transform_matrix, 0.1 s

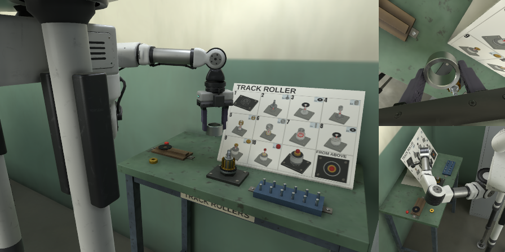R 666 -80 138, 1 0 -100, 72 -69 1, 58. Base. Camera -85 -439 387, 82 50 -29, 52 -85 0
matrix: 0.693 0.721 0.012 0.666 0.721 -0.693 0.000 -0.080 0.009 0.009 -1.000 0.138; gripper: 0.058
base: 0.000 0.000 0.000

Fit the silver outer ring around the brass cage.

matrix: 0.586 0.810 0.010 0.631 0.810 -0.586 -0.007 -0.127 0.000 0.012 -1.000 0.137; gripper: 0.045
